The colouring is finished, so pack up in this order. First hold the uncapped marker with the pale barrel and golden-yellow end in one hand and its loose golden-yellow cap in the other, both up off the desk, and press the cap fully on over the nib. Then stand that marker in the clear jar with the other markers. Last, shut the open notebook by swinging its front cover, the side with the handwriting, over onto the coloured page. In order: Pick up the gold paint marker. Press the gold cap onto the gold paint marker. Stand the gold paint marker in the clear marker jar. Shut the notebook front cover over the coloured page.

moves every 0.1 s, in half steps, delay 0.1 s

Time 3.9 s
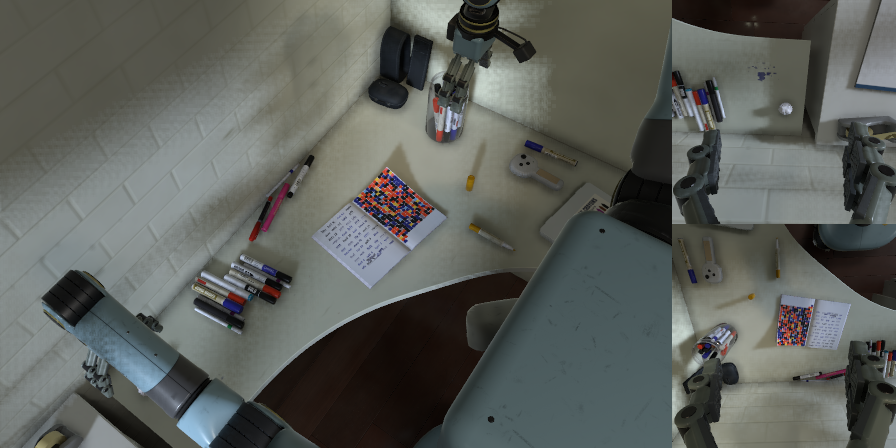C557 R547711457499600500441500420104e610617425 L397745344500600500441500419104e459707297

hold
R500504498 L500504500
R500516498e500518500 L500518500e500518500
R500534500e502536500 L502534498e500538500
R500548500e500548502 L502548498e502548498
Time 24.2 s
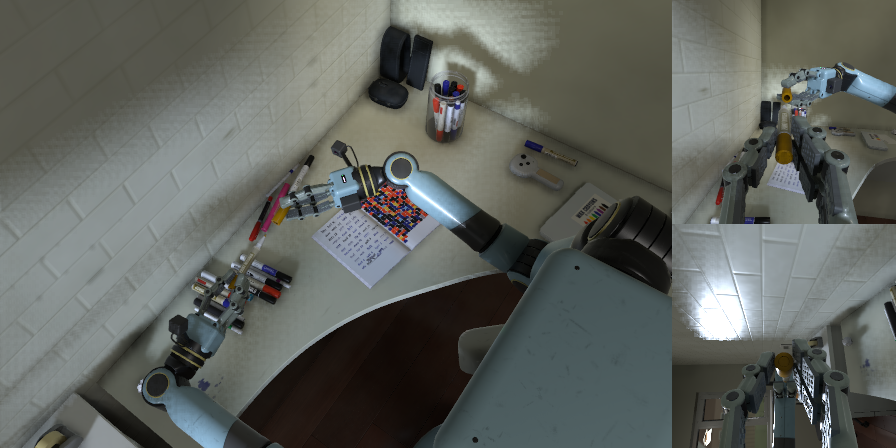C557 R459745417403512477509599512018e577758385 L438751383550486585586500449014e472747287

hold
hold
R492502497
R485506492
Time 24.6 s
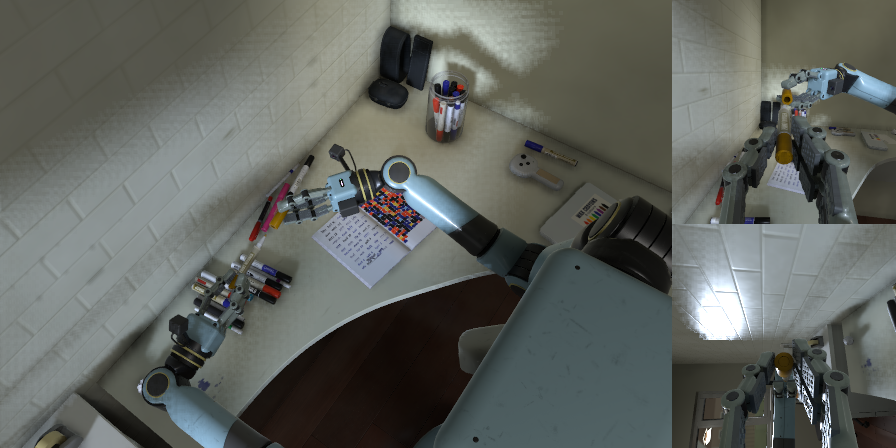C557 R458745415403511477509599512018e576758384 L438751383550486585586500449014e472747287

R484508484
R487506478
R487502476
R487502476
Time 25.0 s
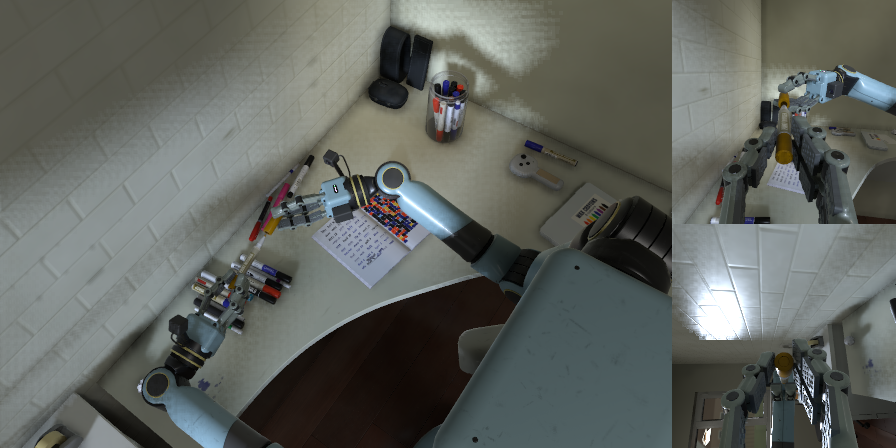C557 R454747412403511477508599512018e573759381 L438751383550486585586500449014e472747287

R489502478
R490504481
R492502483
R492502485
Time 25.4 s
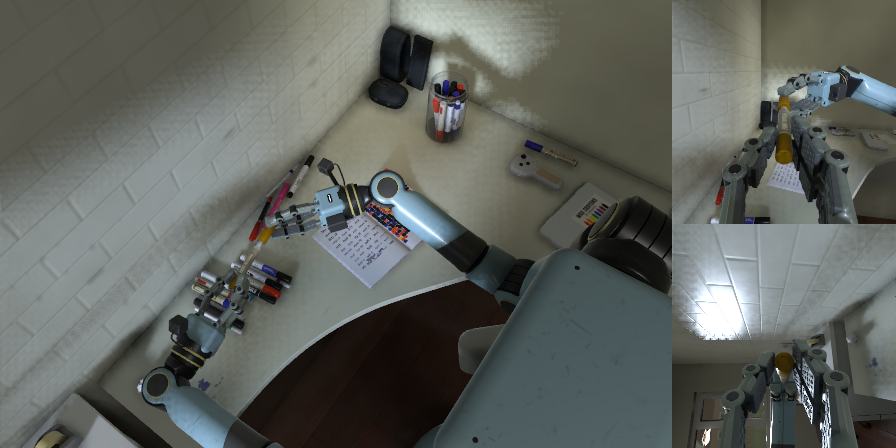C557 R452747407403511477509599512018e570760376 L438751383550486585586500449014e472747287

R492502487
R494502487
R494502487
R492502485
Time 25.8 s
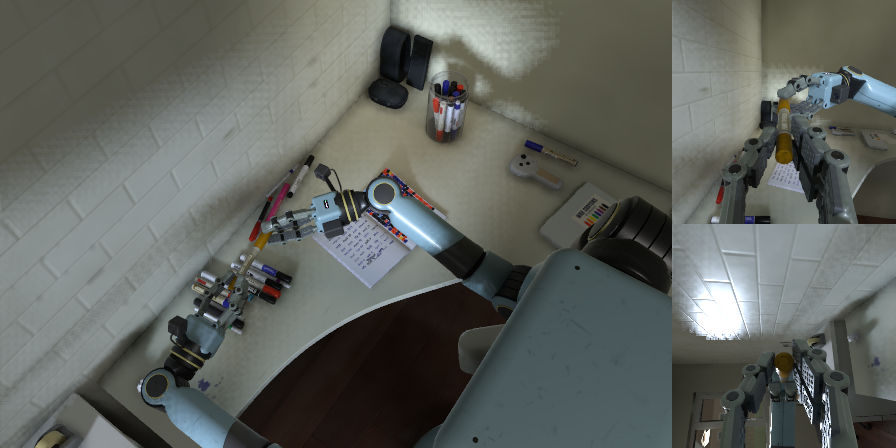C557 R450748405403511477509599512018e569760374 L438751382550486585586500449014e472747287

R492502483
R492502483
L509494511502500498500
hold
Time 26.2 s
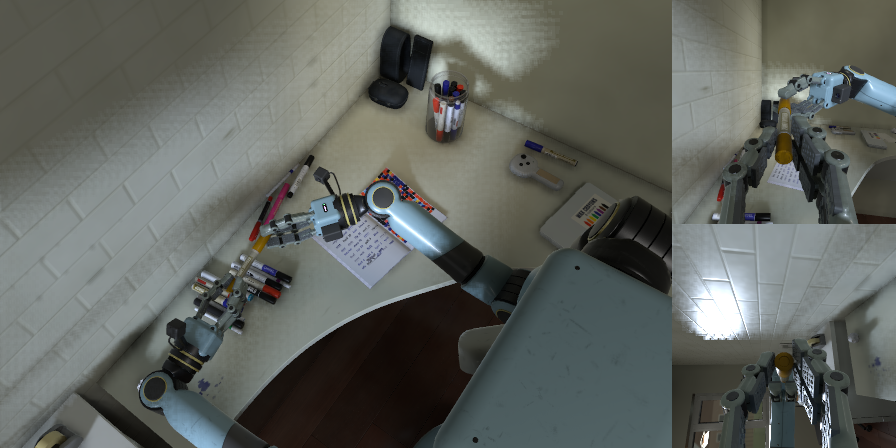C557 R450748404403511478509599513018e568761372 L437751381550486585586500449014e472747286

L510494513
hold
R493500491
R496500497
R501498504
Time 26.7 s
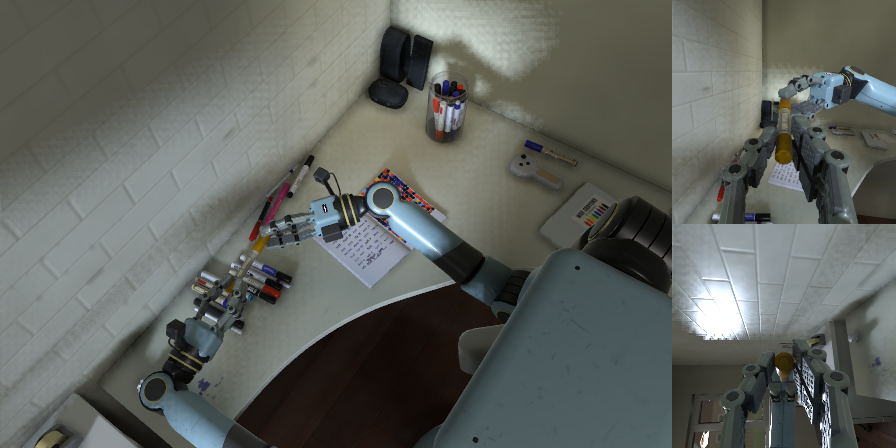C557 R450748403403511478509599513018e568761372 L437751381550486586586500450014e472747286

R507498509
R507496511
R505498509
hold
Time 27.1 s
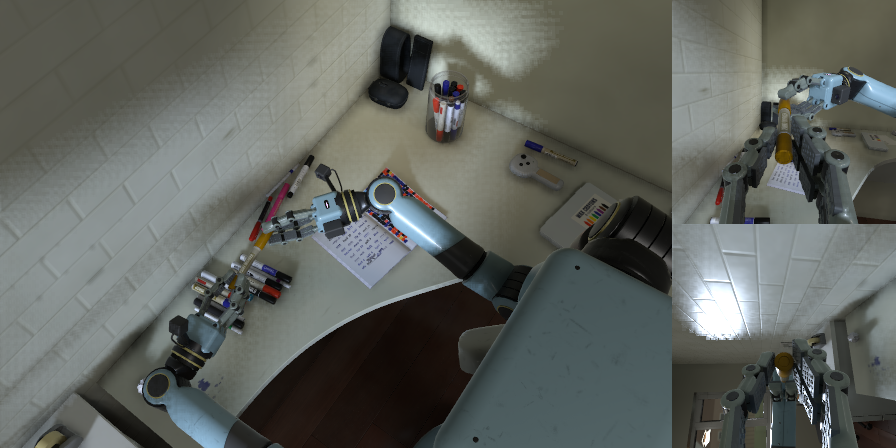C557 R451748405403511477508599512018e569760374 L438751383550485585586500450014e473747287

hold
hold
L499500496500500500526
hold
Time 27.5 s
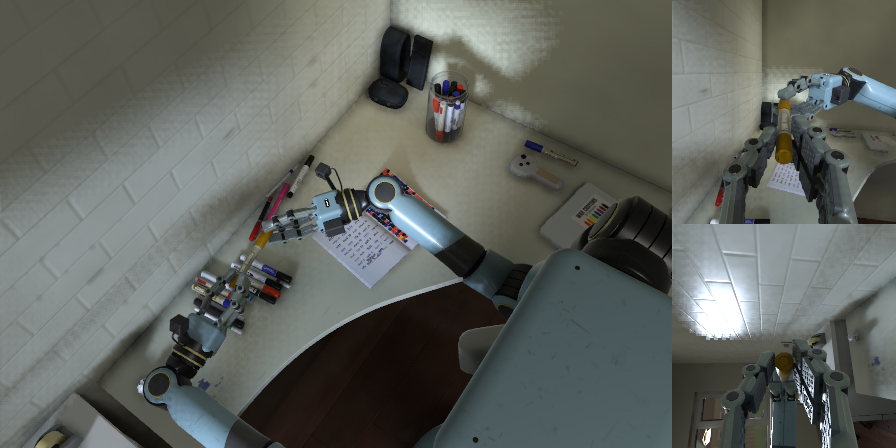C557 R451748406403511477508599512018e569760375 L438751383550485586586500450014e473747287

hold
hold
hold
hold
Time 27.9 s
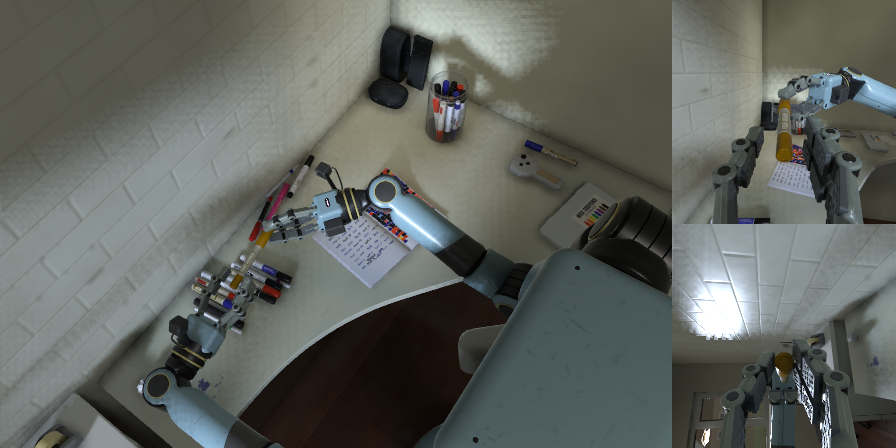C557 R451748406403511477509599512018e569760375 L438751383550485586586500450040e473747287

R507488509 L497500492
R517470526 L487502474
R525462552504502497500 L477504457498498502500
R532466579514506488500 L469504442496492501500
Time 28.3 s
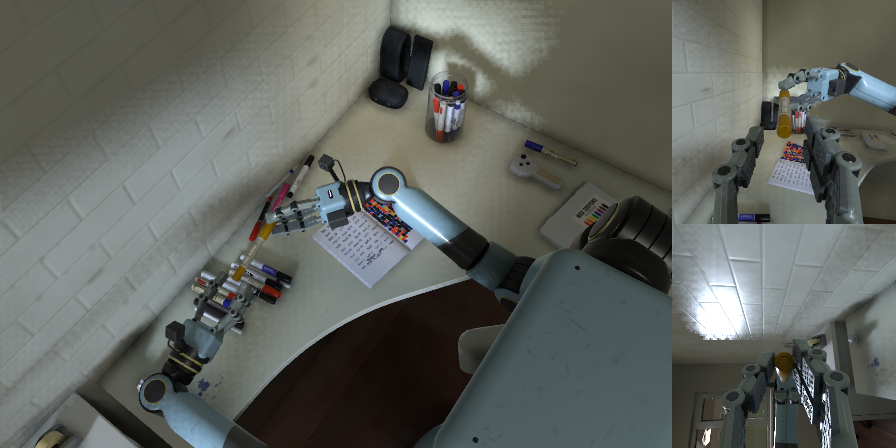C557 R453744410403512477509599513018e570760378 L436751379549485586587500450040e472747285

R536476597521510479500 L470504436494484501500
R537492606526514473500 L474498440494478501500
R538504608528516471500 L479496447492476501500
R540510608528516469500 L480494453492476501500
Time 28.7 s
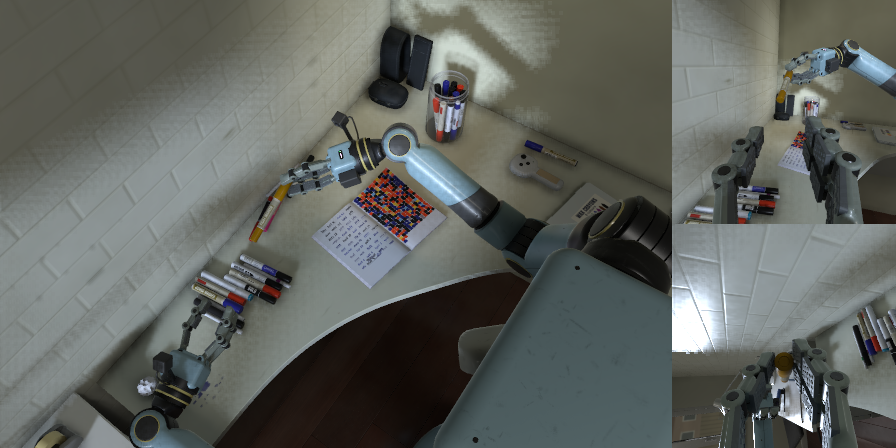C557 R461740431405530487526593527018e575753395 L430751366538491592592499461040e474752272

R544512607528514471500 L482494455492476503500
R551516606526514473500 L484494455492476503500
R555518602524516473500 L484494454492476501500
R557516600524516473500 L484492454494476501500
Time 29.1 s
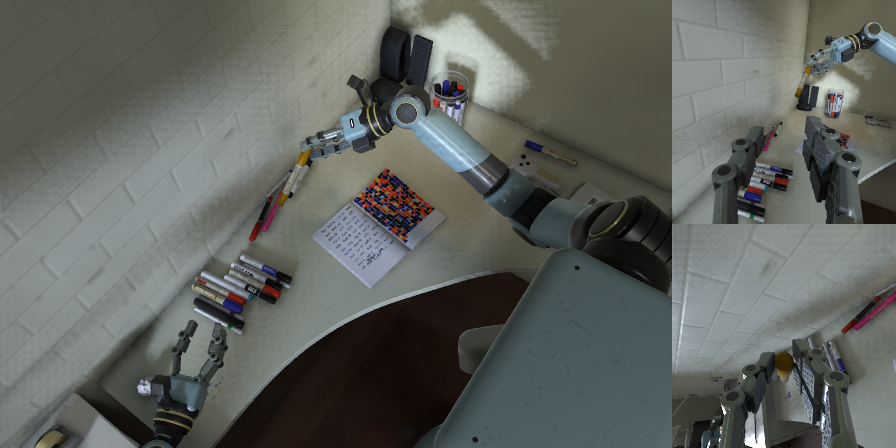C557 R469743451412547502544581539018e579746407 L426751358524497597597498476040e479757258

R560516599523516475500 L482494455494476503500
R564516597521516477500 L482494455492476503500
R568514596519516476500 L482494455492478501500
R571512592519516476500 L482494453492476501500
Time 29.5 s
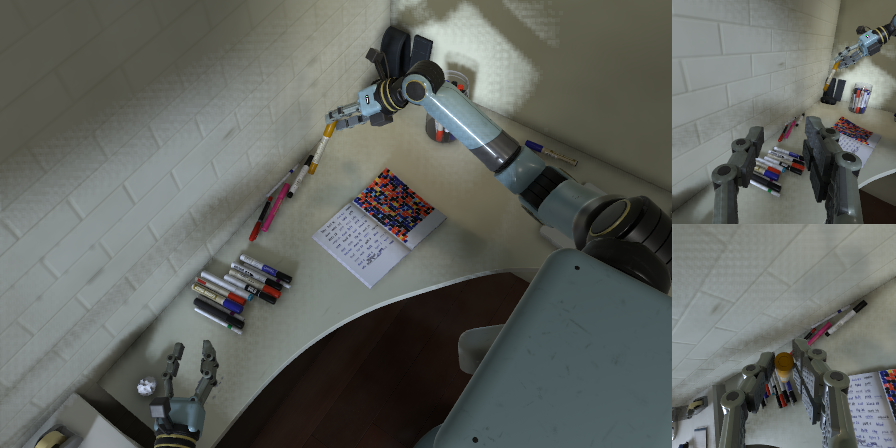C557 R483747475425562522564562545018e583740414 L422749347504505600600499496040e482758244

R573510590519516476500 L485494460494478501500
R575508587519516476500 L488494468494484503500
R580506585517516476500 L493496479496490501500
R582502585517516476500
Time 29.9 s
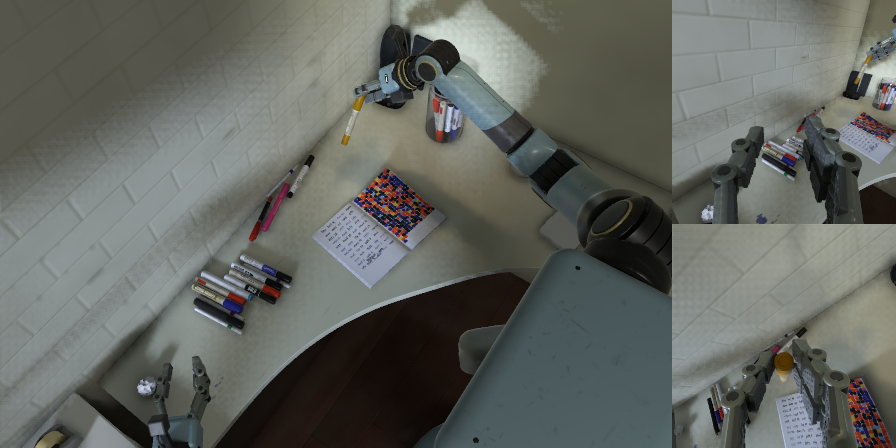C557 R499749494439570538578544544018e588734419 L419748339490510599599500510040e484756232

R584498582517516476500
R587496578517516478500
R591494575517518478500
R594490571515518478500
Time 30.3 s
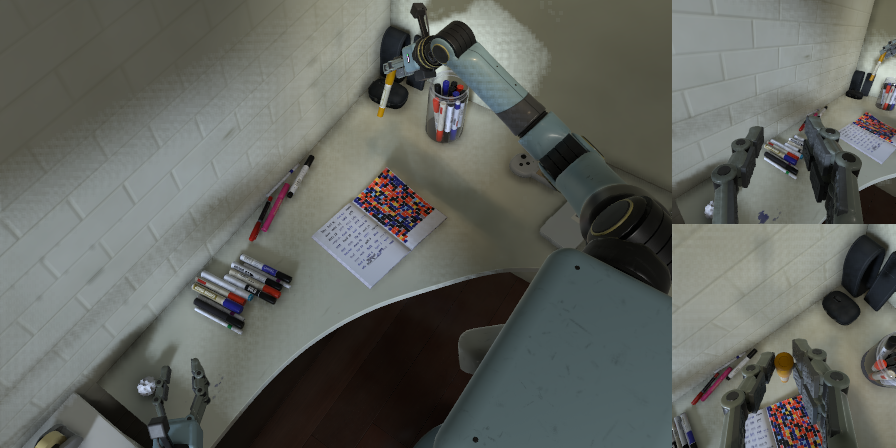C557 R514748509454573551587528540018e592728423 L419748338489511599599500511040e484755231

R594488569515518478500
R594486567515518478500
R585486558513516481500
R569488545510514485500
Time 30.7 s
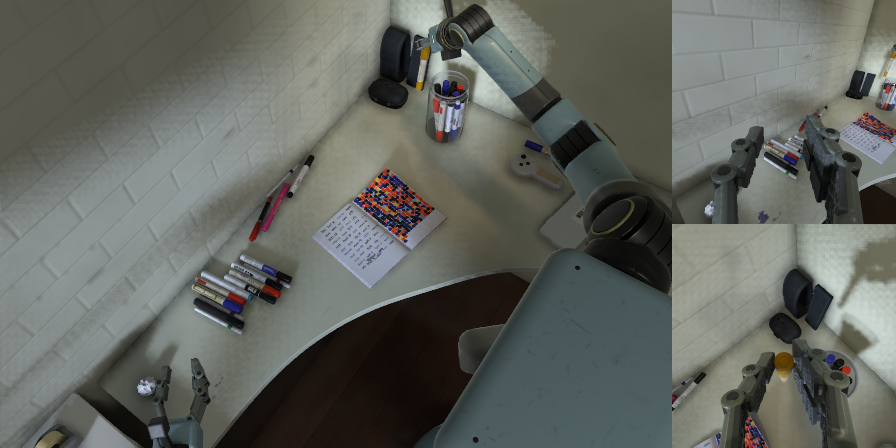C557 R537745526475572564595507529018e596723426 L419748338489510599599500511040e484755231

R546494530508510489500
hold
R504500501
R500500498
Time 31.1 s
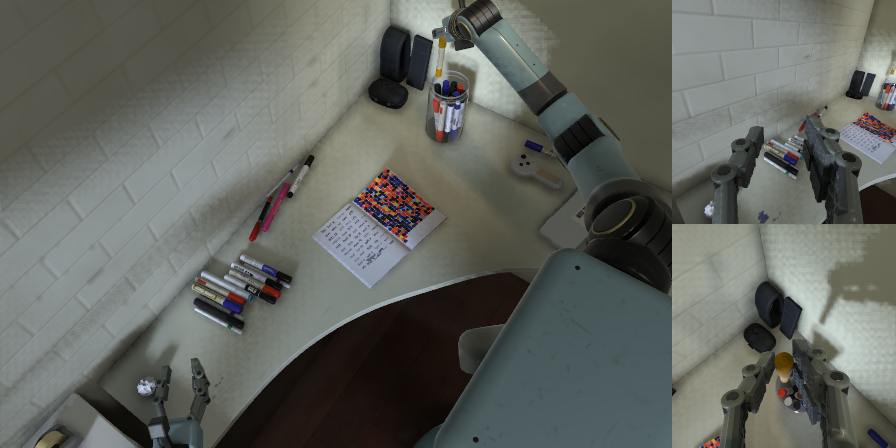C557 R544744531483571569597501524018e597721428 L419748338489510599599500511040e484755231

hold
hold
R498504498
R498518498503504496500
R498534500503506492500
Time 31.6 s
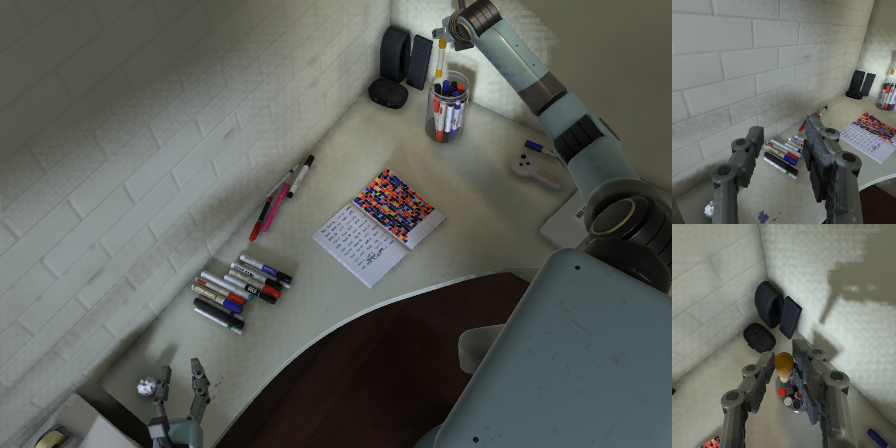C557 R545744531483571569597501524018e597721427 L419748338489510599599500511040e484755231

R498544500503506494500
R500546500
R500548500
R500548500
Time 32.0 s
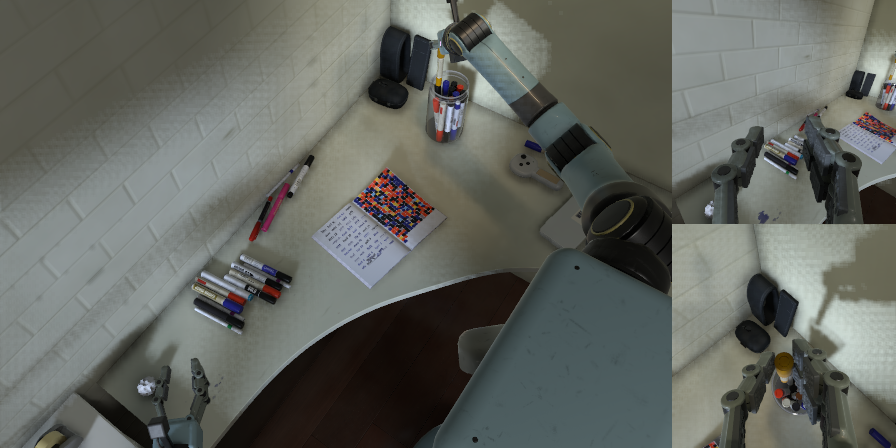C557 R544753531488570570598496520018e595725425 L419748338489511599599500511040e484755231

R500554500
R502558500
R502562498
R500564498
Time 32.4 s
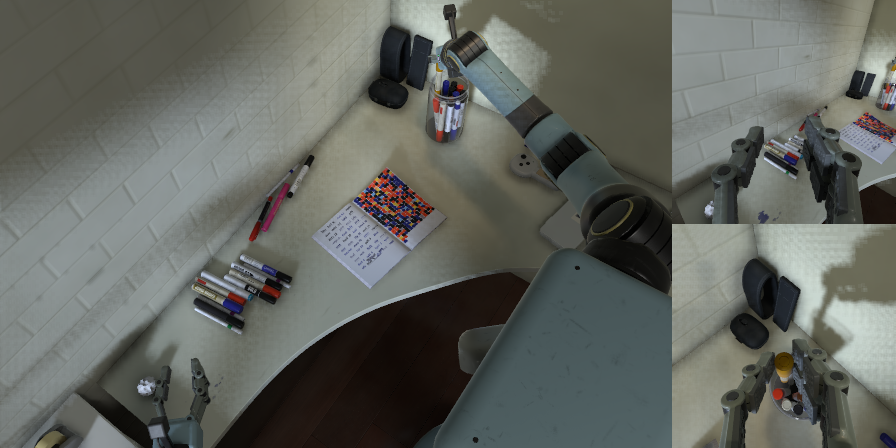C557 R544763532488570570598497521018e593728423 L419748338489510599599500511040e484755231

R500560500
R500552498
R500528498
R500508498
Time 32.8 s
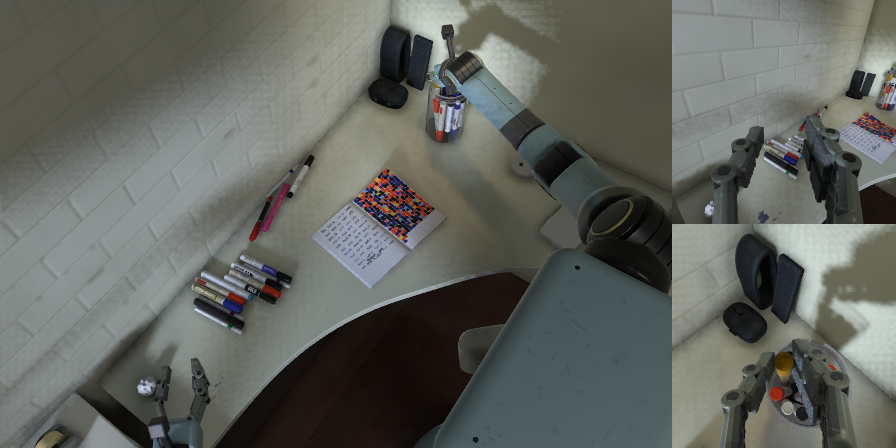C557 R544778531487570570598497521018e589731422 L419748338489511599599500511040e484755231

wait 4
R502498500
hold
hold
R500498500
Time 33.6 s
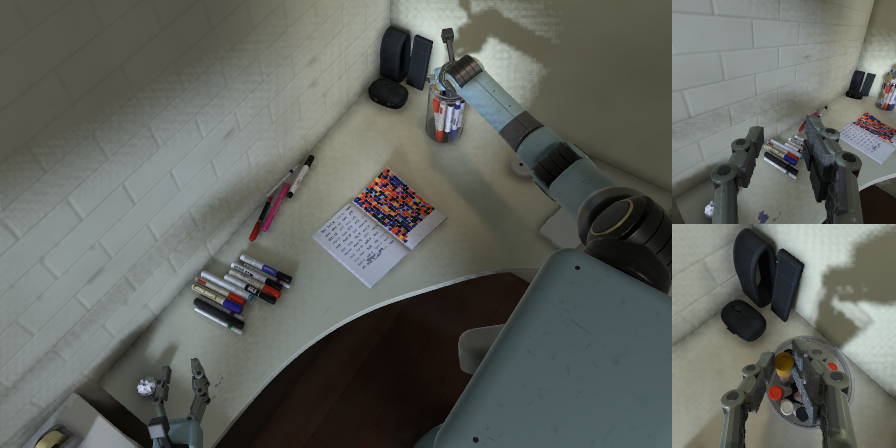C557 R544779531488570570598497521018e589731421 L419748338489510599599500511040e484755231

hold
hold
R500500498500502500512
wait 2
R500498500
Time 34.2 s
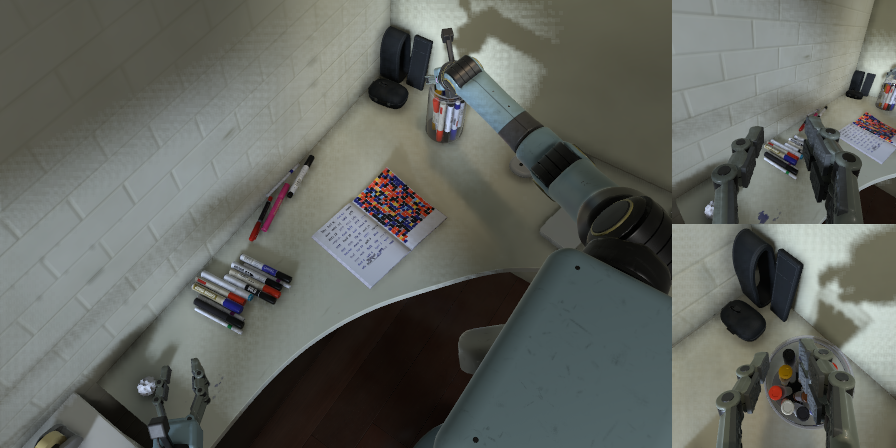C557 R544779531488570570598497520030e589731421 L419748338489510599599500511040e484755231

hold
hold
hold
R502496498
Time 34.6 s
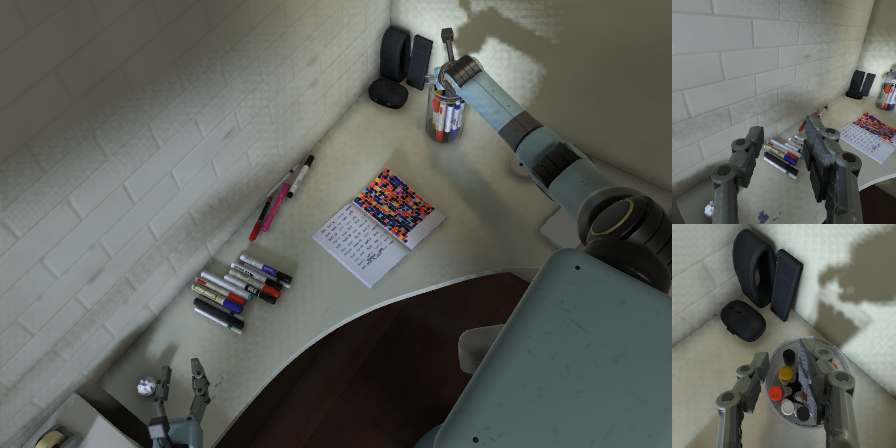C557 R544779531488570570598497520030e589731421 L419748338489510599599500511040e484755231

R504476488500498500500
R503456474
R498444453497502506500 L500498498
R488450440490508515500
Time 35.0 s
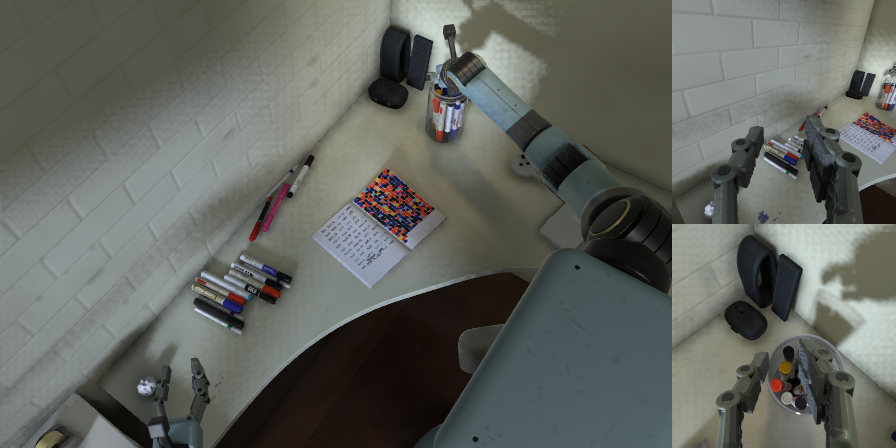C557 R545773528488570570598497520030e593732421 L419748338489510599599500511040e484755231

R472490438482514526500
R457534442475520535500
R449558441471524539500
R449558441471526539500
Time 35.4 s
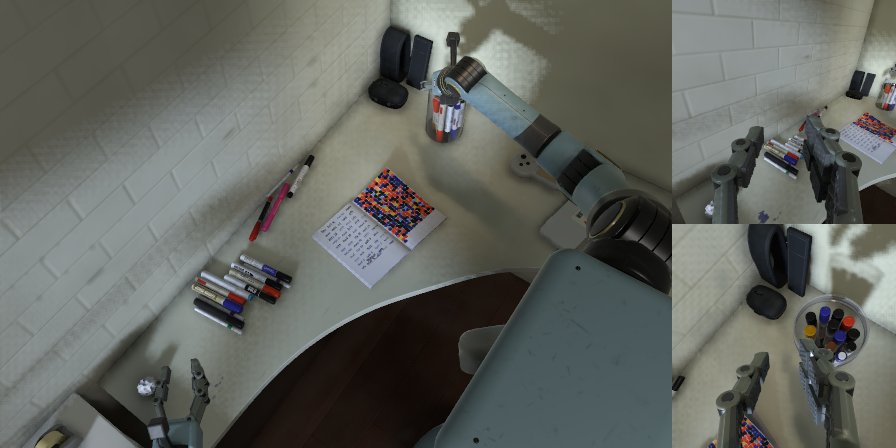C557 R539772516482575564598516510030e600733418 L419748338489510599599500511040e484755231

R452554437471528537500
R452550437471528537500
R454548437469528534500
R456548436468528532500
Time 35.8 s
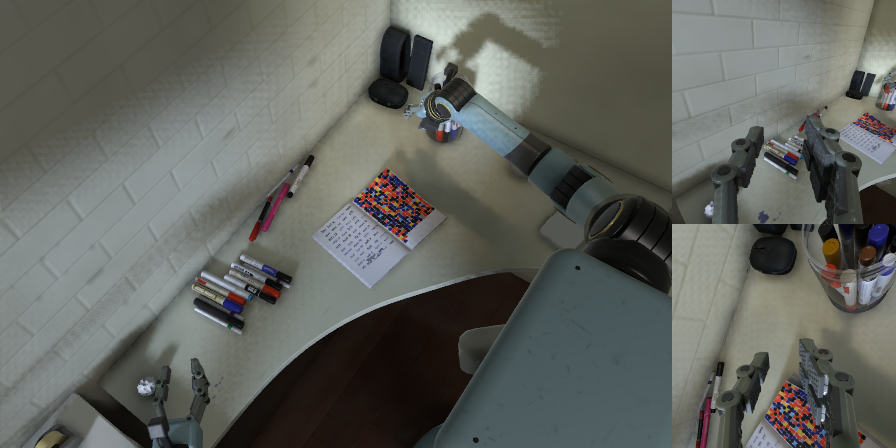C557 R528785501471581550588544480030e598739414 L419748338489510599599500511040e484755231

R456544434466528530500
R456540434466528530500
R457538432466528528500
R459536432464528528500
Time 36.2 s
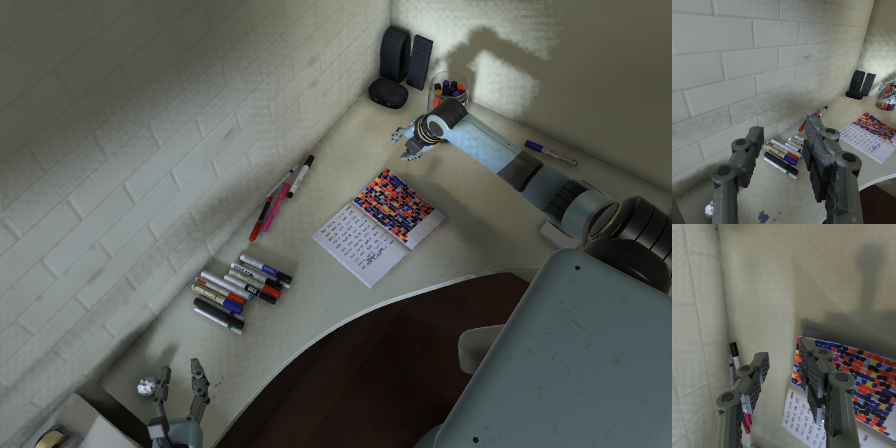C557 R518794487461585537569553451030e595744409 L419748338489510599599500511040e484755231

R460534432462530525500
R461532430463530523500
R461528430463530521500
R463526431461530521500
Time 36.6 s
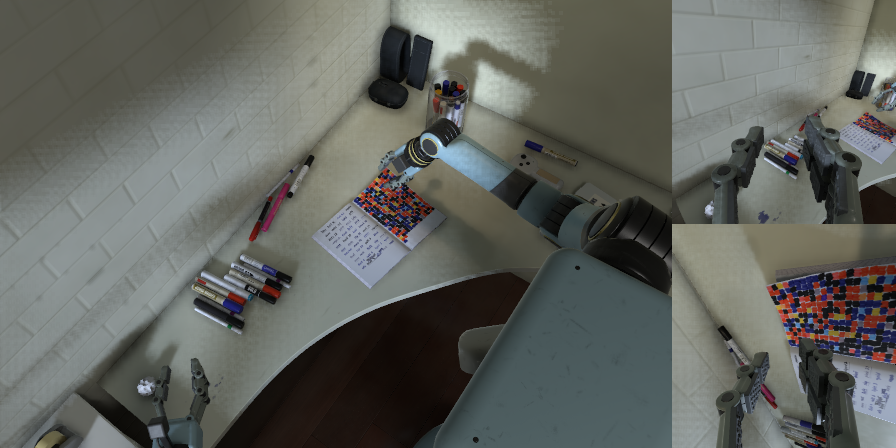C557 R509801472453585523545546424030e593748404 L419748338489510599599500511040e484755231

R463522431459528519500
R465520431459528519495
R465518431457528517500
R467516431458528515490
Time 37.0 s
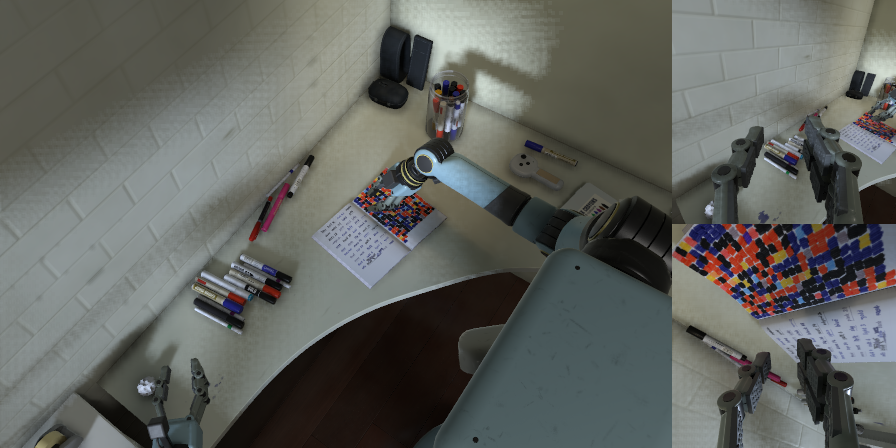C557 R501806457444582510521525405025e591752398 L418748338489510599599500511040e484755231

R467512431458528513500
R469510429456528512489
R471508432456528512500
R470508434458528511489
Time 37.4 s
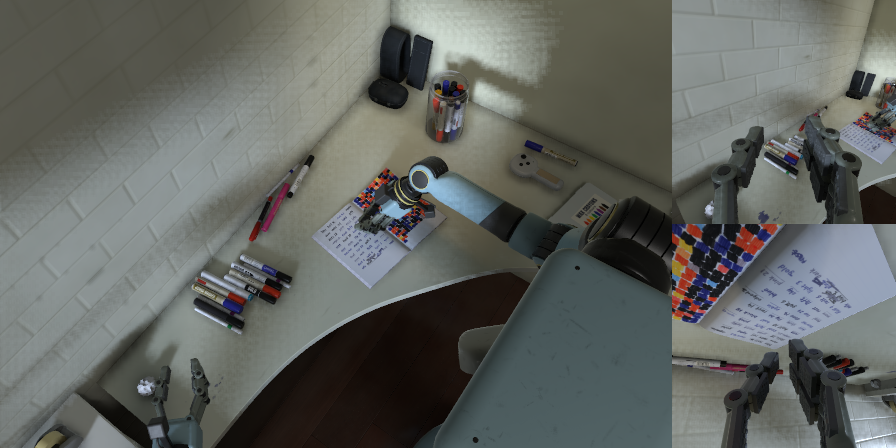C557 R495809444438579498501499400011e589755393 L418748338489510599599500511040e484755231

R475506446465522507500
R483504459473516507500
R491502479485508504500
hold
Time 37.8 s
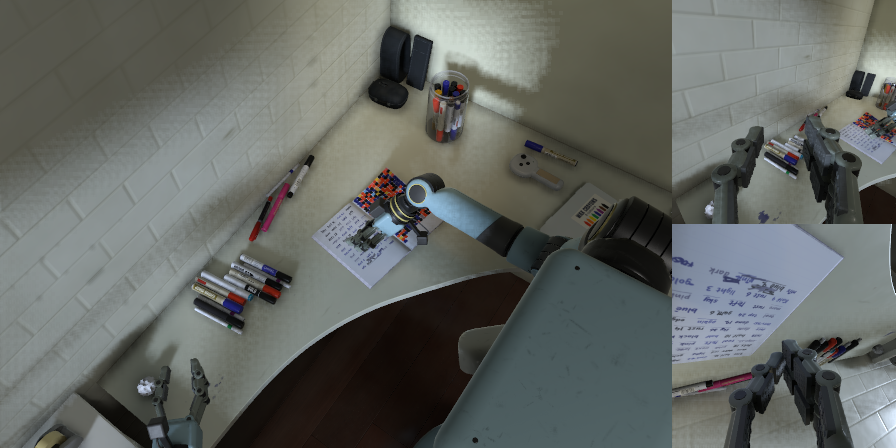C557 R490810433432573490485472405000e588758387 L418748338489510599599500511040e484755231

hold
hold
R502510500
R502522500
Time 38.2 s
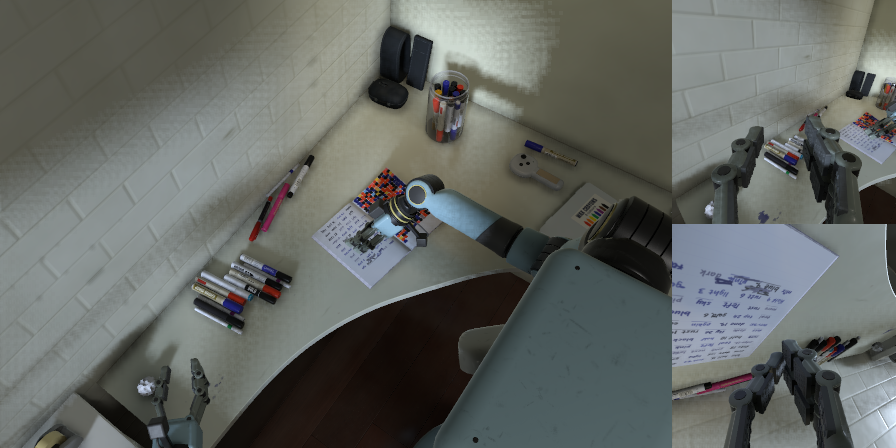C557 R489810432432572489484470406000e588758387 L419748338489510599599500511040e484755231

R500534500
R500538502500500502500
R502536502
R502526500
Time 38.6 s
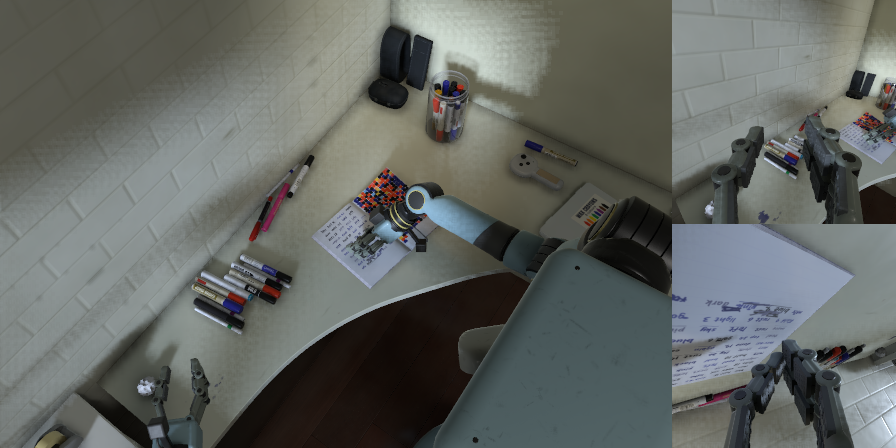C557 R489817432431572488485470406000e586758387 L418748338489510599599500511040e484755231

R500514500
hold
hold
hold
hold
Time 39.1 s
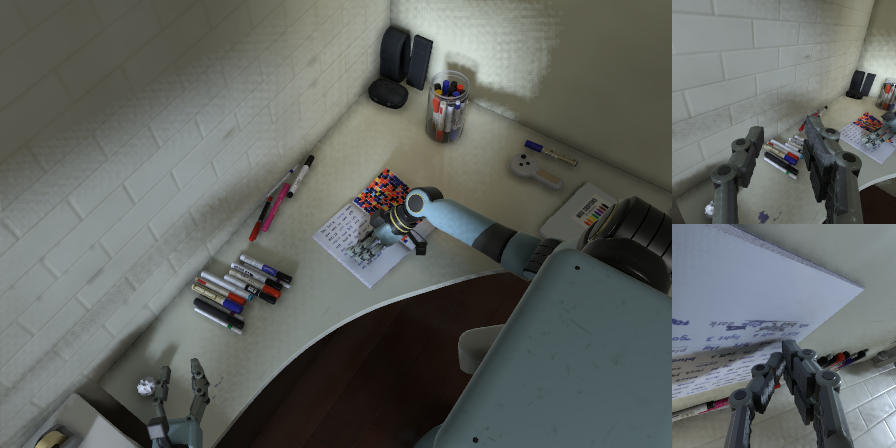C557 R489821432431571488485470406000e585758386 L418748338489510599599500511040e484755231

R500502500
R500504500
R500504500
R502504500
hold
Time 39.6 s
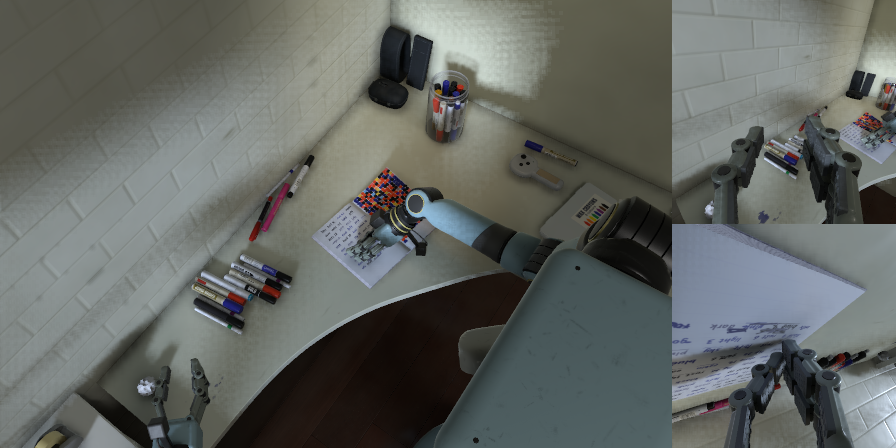C557 R489821432431571488485470406000e585758386 L419748338489510599599500511040e484755231

R504504497500498500500
R509504489500496500500
R515504480498494498500
R520504470498490498500
R523504467500488500500
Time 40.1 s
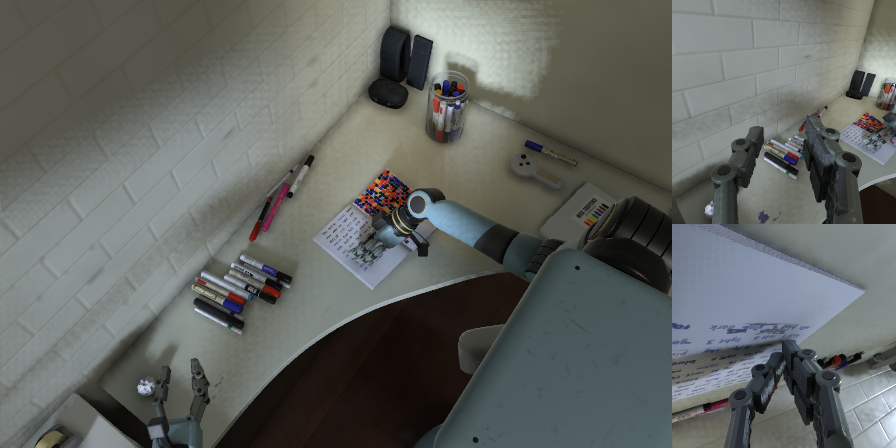C557 R491821430431571486487470406000e586758386 L419748338489510599599500511040e484755231

R525504467500488500500
R525504467500490500500
R525504467500490500500
R525504467498488498500
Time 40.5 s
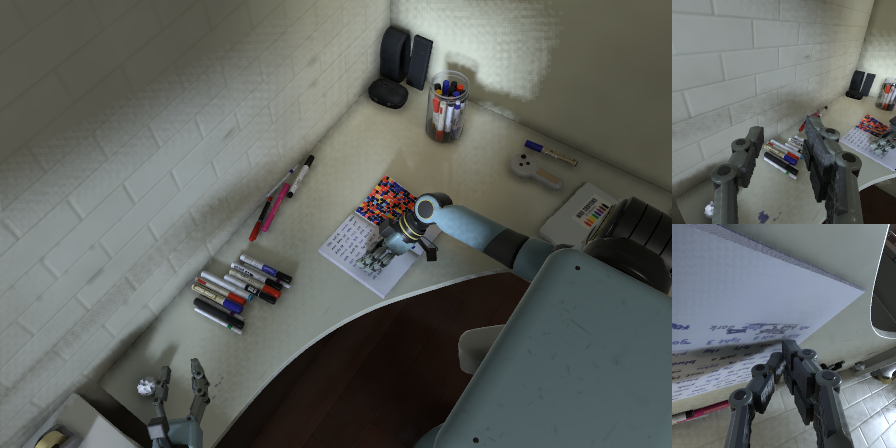C557 R495821424432571481494470405000e591759383 L419748338489510599599500511040e484755231

R525504467498488498500
R523504467500488500500
R525504467500488500500
R522504471498490498500
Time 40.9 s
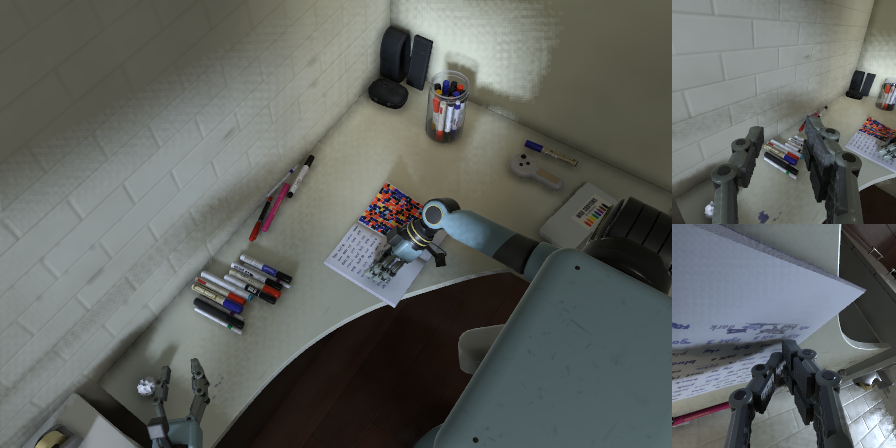C557 R500821418434572477501470405000e596760381 L419748338489510599599500511040e484755231

R517504478498492498500
R512504483500494500500
R507504491500496500500
hold
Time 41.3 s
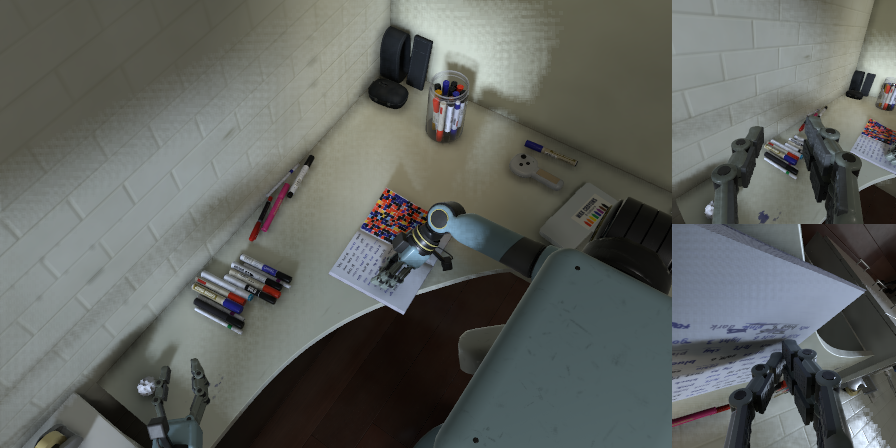C557 R504821412436572472508470405000e599760379 L419748338489510599599500511040e484755231

hold
R500478498
R503458496502498502500
R505456491515490510500
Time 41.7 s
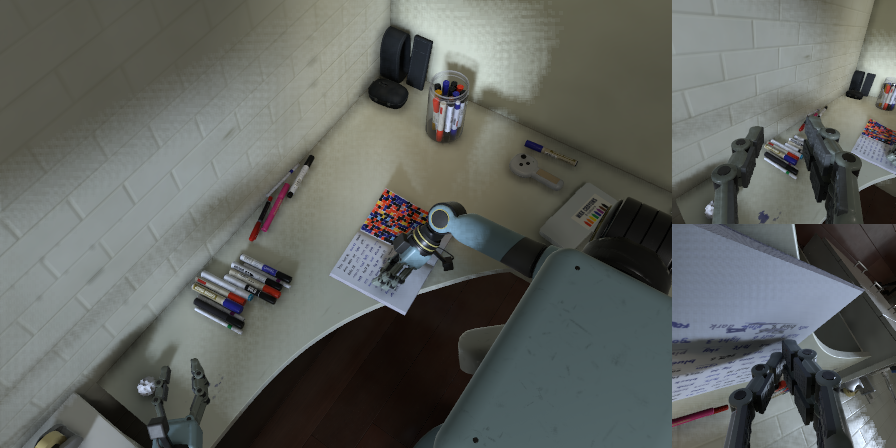C557 R504820412436572472508469405000e600760379 L418748338489510599599500511040e484755231

R511470481528480520500
R513486479535476525500
R515500480537474525500
R517506480537476525500
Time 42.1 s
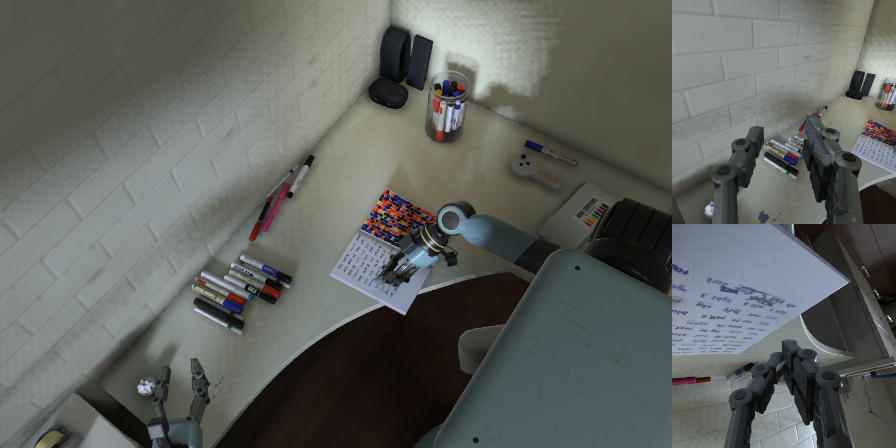C557 R506813409431568476522488403000e608759377 L419748338489510599599500511040e484755231

R519506480539478523500
R520504483542478522500
R522502483544480520500
R524500485544482520500
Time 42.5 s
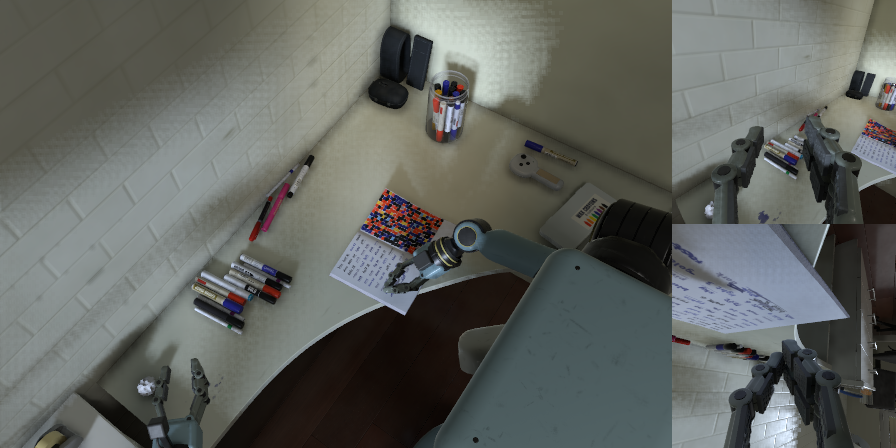C557 R510814405424562483538521410000e616758371 L419748338489510599599500511040e484755231

R526500485544482518500
R526500485547482514500
R528500488547484512512
R530498488547486510500
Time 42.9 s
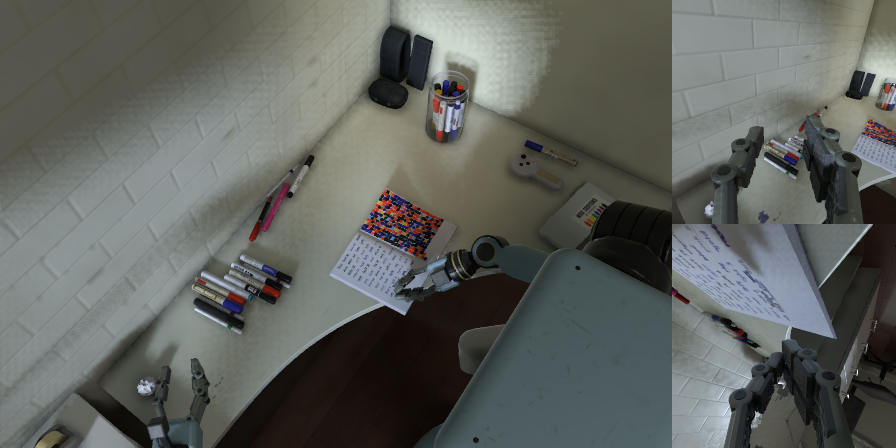C557 R515814402418557492544554428000e624755365 L419748338489510599599500511040e484755231

R534498490547488508532
R533498492546490506500
R529498494542490503522
R523498495532492502500
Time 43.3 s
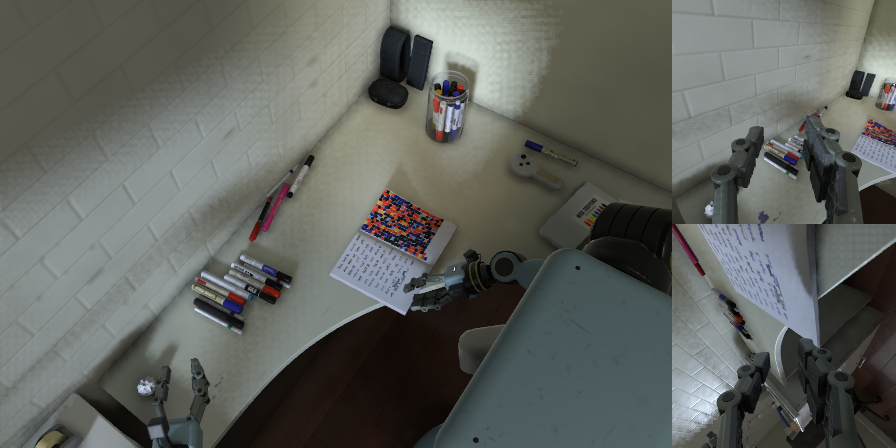C557 R522814400415553504546577456033e632752359 L419748338489510599599500511040e484755231

R517498496522496503500
R508498497512498502500
hold
hold
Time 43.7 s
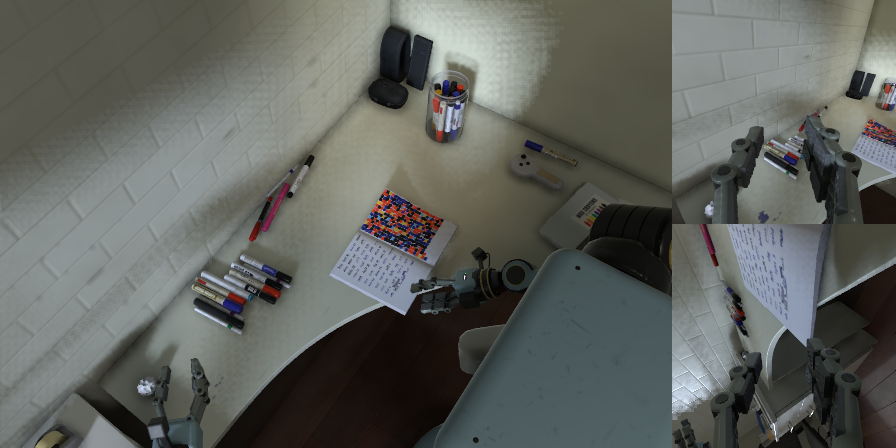C557 R526813400414550510546584472044e636750356 L419748338489510599599500511040e484755231

hold
hold
R502524500
R504548499500500500497
R498556498
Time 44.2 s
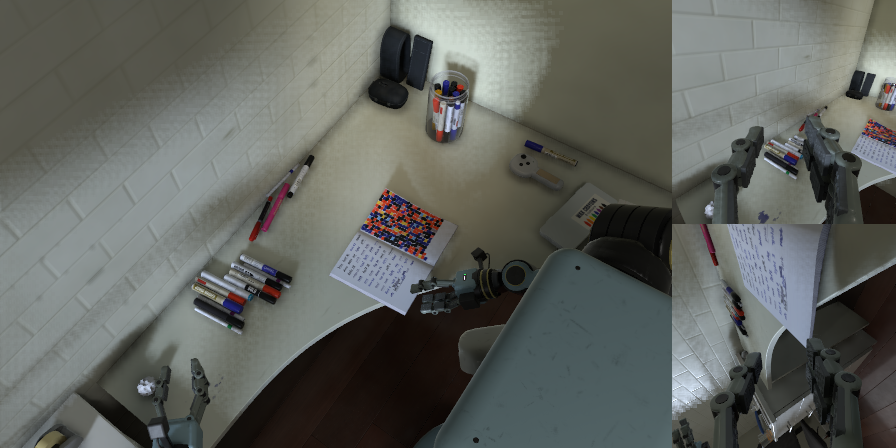C557 R526815400414551509547584472044e635750356 L419748338489510599599500511040e484755231

R490552501502500502496
R477534503
R467516504500500500496
R463506505
